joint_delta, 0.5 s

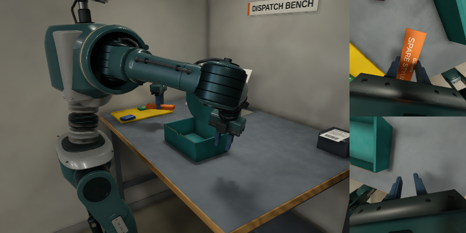R joints 76 72 -97 118 85 -60 18, 383 -264 122, 7 27 -96, 45 -87 -21, 31. L joints 94 59 -115 112 83 -69 7, 407 274 124, 0 0 -100, -73 -69 -1, 38. Torso joints 480. Base. Camera -159 -906 519, 46 83 -33, 87 -49 -3

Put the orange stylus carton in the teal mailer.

R524500475501506505500500 L491316535513509483528490 T499 B500500500
